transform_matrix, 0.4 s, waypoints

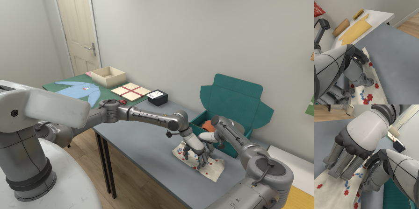R 723 -19 21, -1 3 -100, -4 100 3, 60, tips 12 12 134, 24 87 135, 7 89 135, -11 89 131. L 638 -21 21, 0 -3 -100, -3 100 -3, 59, tips 12 -12 134, 25 -87 135, 6 -88 135, -12 -89 132. Base. Camera 52 -313 724, 63 58 -51, 68 -73 1
right matrix: -0.999 -0.040 -0.005 0.723 -0.040 0.999 0.026 -0.019 0.004 0.026 -1.000 0.021; gripper: 0.060; thumb: 0.012 0.012 0.134; index: 0.024 0.087 0.135; middle: 0.007 0.089 0.135; ring: -0.011 0.089 0.131
left matrix: -1.000 -0.030 -0.001 0.638 -0.030 0.999 -0.026 -0.021 0.001 -0.026 -1.000 0.021; gripper: 0.059; thumb: 0.012 -0.012 0.134; index: 0.025 -0.087 0.135; middle: 0.006 -0.088 0.135; ring: -0.012 -0.089 0.132
base: 0.000 0.000 0.000

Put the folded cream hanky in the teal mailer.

right matrix: -0.999 -0.039 -0.002 0.722 -0.040 0.999 0.023 -0.018 0.001 0.023 -1.000 0.013; gripper: 0.037; thumb: 0.013 0.018 0.134; index: 0.024 0.080 0.135; middle: 0.007 0.081 0.135; ring: -0.011 0.080 0.131
left matrix: -1.000 -0.031 0.000 0.637 -0.031 0.999 -0.029 -0.022 0.001 -0.029 -1.000 0.014; gripper: 0.037; thumb: 0.013 -0.017 0.134; index: 0.025 -0.079 0.135; middle: 0.006 -0.080 0.135; ring: -0.012 -0.080 0.132
